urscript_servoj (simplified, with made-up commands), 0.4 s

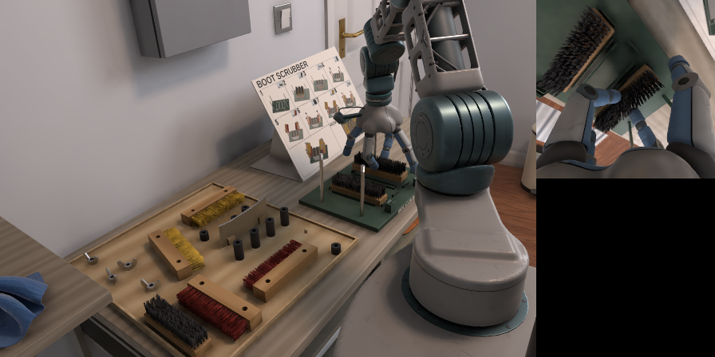R joints 64 -19 31 106 5 39 45, 398 -451 69, -1 -9 -100, -6 -99 9, 26, tips 0 -24 156, 97 0 156, 0 21 157, -97 0 156. Torso joints 579. Base. Camera -45 499 584, 58 -67 -47, -78 -62 -8
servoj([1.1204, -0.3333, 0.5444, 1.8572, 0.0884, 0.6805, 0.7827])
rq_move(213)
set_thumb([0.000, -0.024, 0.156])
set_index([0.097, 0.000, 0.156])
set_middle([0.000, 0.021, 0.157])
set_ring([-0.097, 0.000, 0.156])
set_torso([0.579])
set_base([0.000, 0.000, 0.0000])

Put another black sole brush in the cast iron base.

servoj([1.1249, -0.3263, 0.5642, 1.8561, 0.0705, 0.6617, 0.7841])
rq_move(237)
set_thumb([0.000, -0.012, 0.150])
set_middle([0.000, 0.002, 0.147])
set_ring([-0.098, 0.000, 0.156])
